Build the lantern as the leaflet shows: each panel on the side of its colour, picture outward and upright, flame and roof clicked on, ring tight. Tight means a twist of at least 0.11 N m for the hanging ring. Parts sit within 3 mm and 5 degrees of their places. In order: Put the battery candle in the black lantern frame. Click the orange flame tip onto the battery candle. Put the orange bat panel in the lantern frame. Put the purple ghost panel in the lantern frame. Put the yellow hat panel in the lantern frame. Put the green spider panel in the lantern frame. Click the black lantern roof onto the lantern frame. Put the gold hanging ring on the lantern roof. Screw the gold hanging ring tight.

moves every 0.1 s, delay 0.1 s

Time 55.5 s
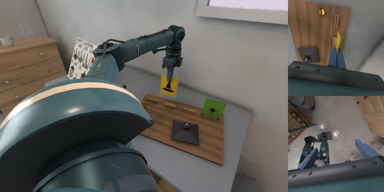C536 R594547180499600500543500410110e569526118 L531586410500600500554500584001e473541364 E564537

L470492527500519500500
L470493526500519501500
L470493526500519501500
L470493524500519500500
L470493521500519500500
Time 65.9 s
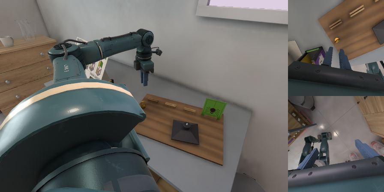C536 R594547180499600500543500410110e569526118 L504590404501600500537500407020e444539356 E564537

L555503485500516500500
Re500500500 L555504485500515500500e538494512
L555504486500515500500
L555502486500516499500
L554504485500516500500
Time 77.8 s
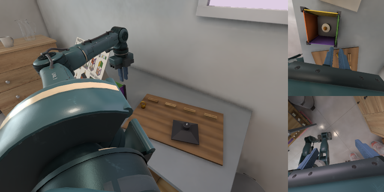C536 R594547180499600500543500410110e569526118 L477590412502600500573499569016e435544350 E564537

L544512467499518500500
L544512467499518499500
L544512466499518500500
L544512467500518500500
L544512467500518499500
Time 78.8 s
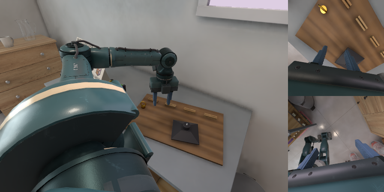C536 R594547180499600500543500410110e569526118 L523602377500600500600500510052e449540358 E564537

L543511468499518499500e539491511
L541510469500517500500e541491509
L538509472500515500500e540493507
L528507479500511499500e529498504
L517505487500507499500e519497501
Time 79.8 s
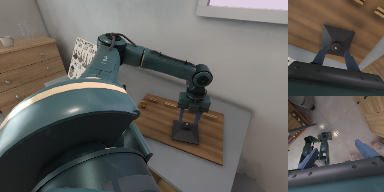C536 R594547180499600500543500410110e569526118 L548608358500600500597500476052e475535364 E564537

L500509501
L500518501500499500500
L500519501
L500514500
L500509500
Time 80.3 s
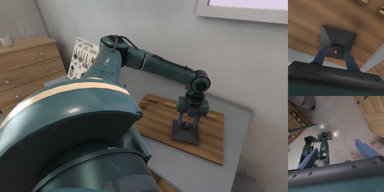C536 R594547180499600500543500410110e569526118 L548614359500600500597500476052e477537364 E564537

L500507500
hold
hold
hold
L500500500500500500460
L500500500500500500460
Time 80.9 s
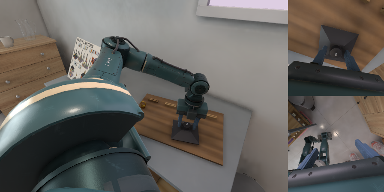C536 R594547180499600500543500410110e569526118 L548617359500600500597500477052e477537364 E564537

L500500500500500500460
L500500500500500500460
hold
hold
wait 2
L498483502500499500500
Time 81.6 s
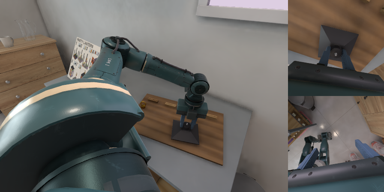C536 R594547180499600500543500410110e569526118 L548617359500600500597500477033e477537364 E564537

L494467504500497500500
L481462511500493500500
L466469519499488500500
L457476525499484500500
L454480527500483500500
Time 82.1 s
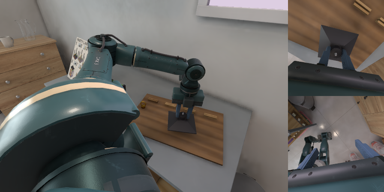C536 R594547180499600500543500410110e569526118 L540603363500600500599500486033e466536363 E564537

L453482527500483501500
L453483527500482501500
L453483528500482501500
L452483528500483501500
L452483527500483500500e473512483
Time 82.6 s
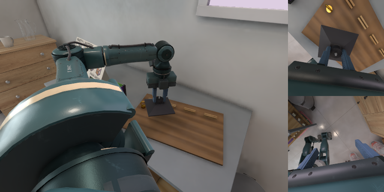C536 R594547180499600500543500410110e569526118 L515593378500600499598500518033e444541355 E564537

L453483527501482500500e479514485
L453483528500482501500
L454483528500483501500
L453483527500483500500
L453483527500483500500e489494492
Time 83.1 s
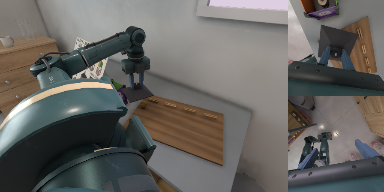C536 R594547180499600500543500410110e569526118 L490585392501600499588500548033e432547348 E564537

L453483527500482501500e491486494
L454484528501483501500e493482496
L455491528501483501500e495487496
L457502525501484501500e497492498
L472517517501490500500e497498497
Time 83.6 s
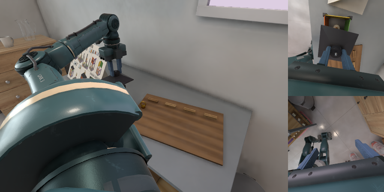C536 R594547180499600500543500410110e569526118 L465577406502600499568500573033e428542345 E564537

L487527508501495500500
L497521503
hold
hold
hold
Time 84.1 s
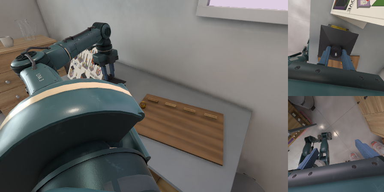C536 R594547180499600500543500410110e569526118 L457586411502600499560499580033e427541343 E564537

hold
L501504500
L501507501
L501506501
hold
hold
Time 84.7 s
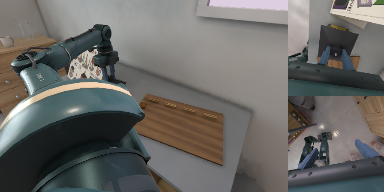C536 R594547180499600500543500410110e569526118 L458588411501600500560499580033e427541343 E564537

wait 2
L500501500
L500505500
L500509499
L500511499
L500511500
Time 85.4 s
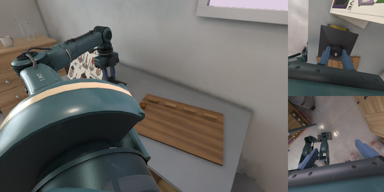C536 R594547180499600500543500410110e569526118 L458590411501600500560500580033e427542343 E564537

L499515500
L499518500
L499518500
hold
L499518500
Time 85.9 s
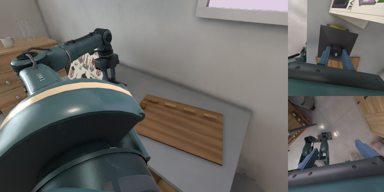C536 R594548180499600500543501410110e569527119 L458591412502600501560498580033e426542344 E564537

hold
L499516500
L499511500
L499506500
L499500500
L500496500
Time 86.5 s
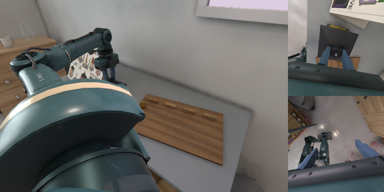C536 R594547180499600500543500410110e569526118 L458590412502600501560498580033e426541343 E564537

L500495499
hold
L500497500500500500500
hold
hold
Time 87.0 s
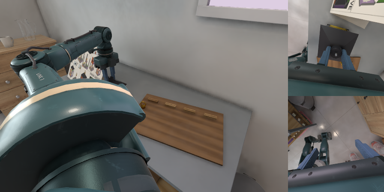C536 R594547180499600500543500410110e569526118 L458589411501600499560500580033e427541343 E564537

hold
L500502500
L500504500
L500503500
hold
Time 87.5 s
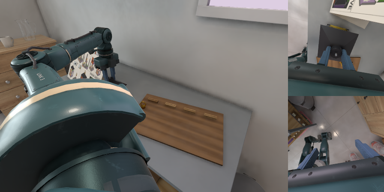C536 R594547180499600500543500410110e569526118 L458590411501600499560500580033e427541343 E564537

hold
L500501500499500500515
hold
hold
hold
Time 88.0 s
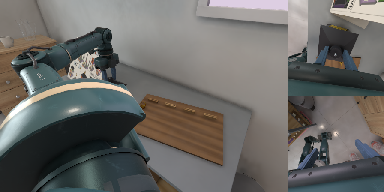C536 R594547180499600500543500410110e569526118 L458590411501600499560500580047e427541343 E564537

hold
hold
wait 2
L500485500
L503472499
L516474496501497500500
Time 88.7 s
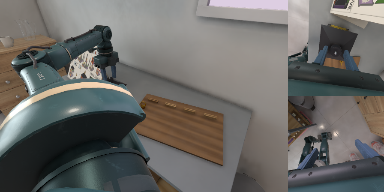C536 R594547180499600500543500410110e569526118 L458586411501600499560500580048e427541344 E564537

L529486494501494500476e508502507
L536507493500492501500
L537525492500491501500
L537535491500491500500
L537536491500491500500
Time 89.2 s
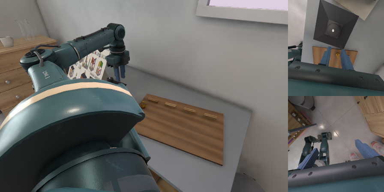C536 R594547180499600500543500410110e569526118 L474588408500600500550500587025e430541347 E564537

L538536492500491500500
L537535492500492500500
L536534492500492500500
L534533492500492499500
L528526494501494499500
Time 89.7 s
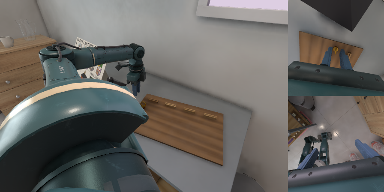C536 R594547180499600500543500410110e569526118 L494606403500600499536501593024e438540352 E564537

L519517496501496500500
L509508498500498500500
L503503499
hold
hold
L499511501500499500500
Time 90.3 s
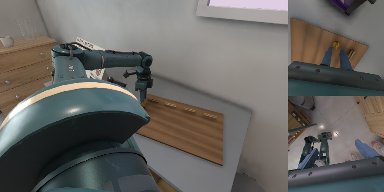C536 R594547180499600500543500410110e569526118 L500613402500600500531500595024e444540356 E564537

L499521501500498500500
L500523500
L500517500
L500512500
L500508500
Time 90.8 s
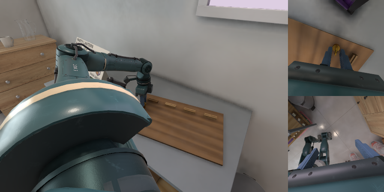C536 R594547180499600500543500410110e569526118 L500621402500600499529501596024e446541357 E564537

L500504500
hold
hold
L500500500500500500477
hold
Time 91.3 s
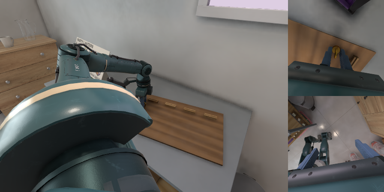C536 R594547180499600500543500410110e569526118 L500623402500600500529500596023e447541357 E564537

hold
hold
hold
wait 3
L500483500
L500466500
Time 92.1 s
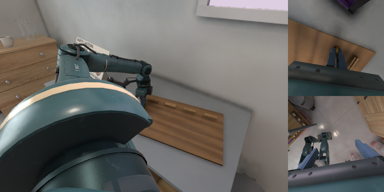C536 R594547180499600500543500410110e569526118 L500623402500600500529500596005e447541357 E564537

L496452501
L490448502500502500500
L480449505500505500500e483502489
L472454507500507500500e483504488
L463460508500509500500e483505488
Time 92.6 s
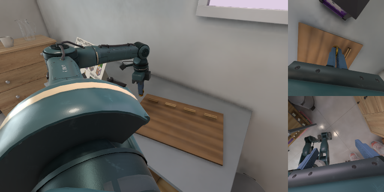C536 R594547180499600500543500410110e569526118 L496600403501600500532499595005e440540353 E564537

L457465509500510500500
L453470509499511500500
L452471510499512500500
L453471510500512500500
L455474510500511500500
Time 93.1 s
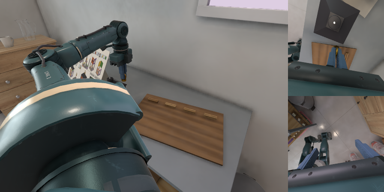C536 R594547180499600500543500410110e569526118 L473582408502600500549499587005e431541347 E564537

L465491507500508500500e492495494
L477508505500506500500
L489510503
L496504501
hold
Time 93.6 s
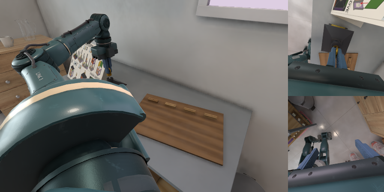C536 R594547180499600500543500410110e569526118 L458578411502600500561499579005e427540344 E564537

hold
L502503500
L502506501
L502505501
L501502500
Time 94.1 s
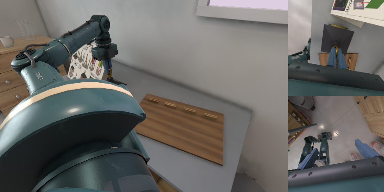C536 R594547180499600500543500410110e569526118 L458579411502600500561499580005e427540344 E564537

hold
hold
L499500500
hold
hold
hold
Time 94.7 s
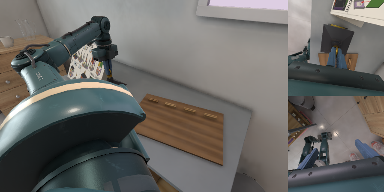C536 R594547180499600500543500410110e569526118 L458580411502600500561499580005e427540344 E564537

hold
L500501500
L500505500
L500508500
hold
L500502500
hold
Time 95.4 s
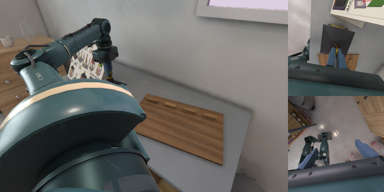C536 R594547180499600500543500410110e569526118 L458582411502600500561499580005e427540344 E564537

hold
L500502500500522499500
L500503500500545499500
L500503500500555500500
L499503500500556500500
L499503500500556499500e501502499
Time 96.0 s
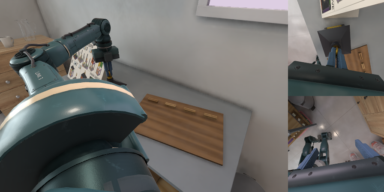C536 R594547180499600500543500410110e569526118 L458582411502600500591498540005e427539344 E564537

L499503500500556500500
L500502500500556500500
L499502500500556499500
L499502500500556499500
L499502500500556499500e499502500
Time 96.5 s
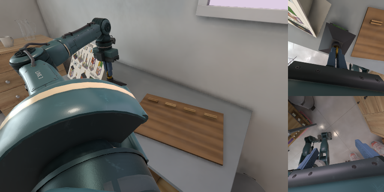C536 R594547180499600500543500410110e569526118 L458581411501600500583499444005e427539344 E564537

L500502501501556499500
L500502501501556499500
L500502501501557499500
L500502501500557499500
L499502501500556499500e499502500
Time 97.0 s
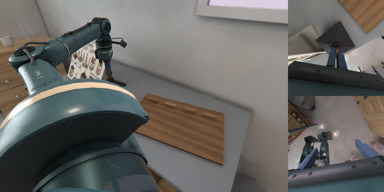C536 R594546180499600500543500410110e569526118 L458581411501600500497500400005e427538344 E564537

L500502501500552499500
L500501501500534499500
L500500500500514499511
L500499500
hold
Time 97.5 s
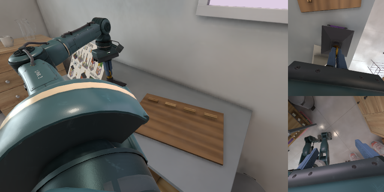C536 R594546180499600500543500410110e569526118 L458581411501600500433501426009e427538344 E564537

hold
L500500500500496500526
L500500500500478500500
L500500500500459500500
L500500500500448500500
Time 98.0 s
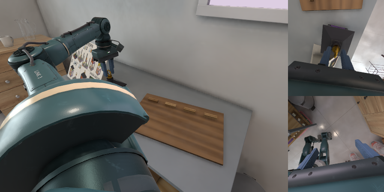C536 R594546180499600500543500410110e569526118 L458581411502600500442501418034e427538343 E564537

Re500500499 L500500500499446500500e501503501
L500500500499446500500
L500500501499446500500
L500501500499446501500
L500500500499446501500
